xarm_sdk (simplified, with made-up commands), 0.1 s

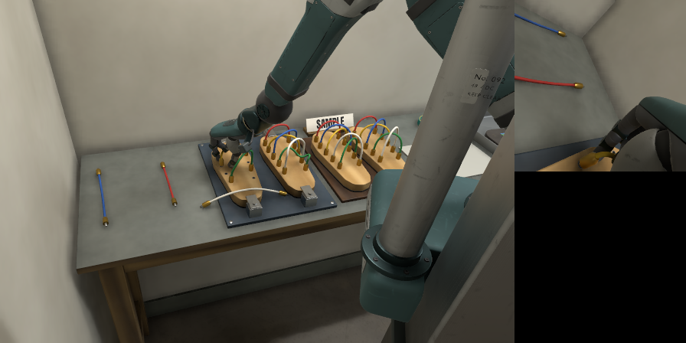R 297 532 42, 10 4 -99, 33 94 7, 12, tips 15 29 124, 15 67 126, 6 44 75. Base. Camera -436 279 612, 77 18 -61, 27 -96 6
arm.set_servo_cartesian([297.5, 532.3, 41.8, 175.9, 4.8, 160.4])
arm.set_gripper_position(104)
arm.move_thumb(14.9, 28.8, 123.7)
arm.move_index(15.3, 67.0, 125.5)
arm.move_middle(6.3, 44.0, 75.2)
base.move(0.0, 0.0, 0.0)

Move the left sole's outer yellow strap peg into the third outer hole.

arm.set_servo_cartesian([296.0, 531.1, 36.6, 176.3, 4.6, 160.5])
arm.set_gripper_position(161)
arm.move_thumb(15.8, 21.5, 125.5)
arm.move_index(15.2, 66.4, 125.4)
arm.move_middle(6.3, 44.5, 78.6)
